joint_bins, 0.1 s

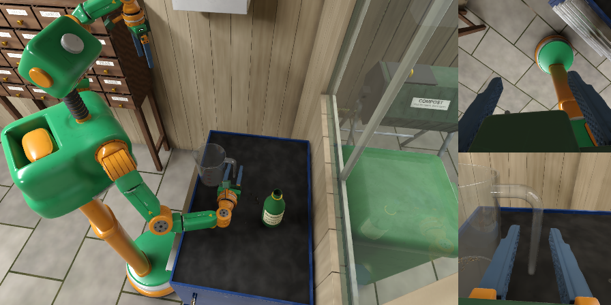R joints 1 30 17 70 -66 66 -93, 437 -234 78, 72 68 -14, 68 -73 -4, 36. L joints 159 21 -139 64 -31 109 -156, 337 181 388, 0 0 -100, 0 -100 0, 80. Torso joints 946. Camera 64 -731 976, 35 50 -79, 81 -59 -1

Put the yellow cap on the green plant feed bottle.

127 128 128 129 128 128 128 117 128 128 128 128 128 128 128 255 128
